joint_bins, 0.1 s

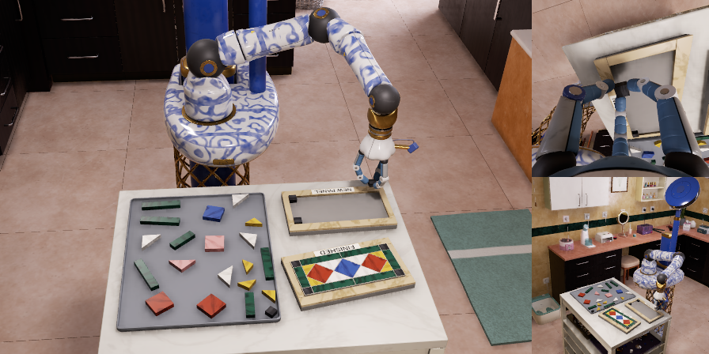R joints -96 72 -76 87 71 78 56, 359 435 894, -1 0 -100, 75 -67 0, 21, tips 0 -18 146, 17 10 146, -16 10 146. Torso joints 547. Base. Camera 1767 33 2001, -79 6 -61, 7 100 1

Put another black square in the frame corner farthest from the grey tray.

128 129 129 126 129 127 130 12 128 128 128 128 128 128 128 128 128 128 128 128 128
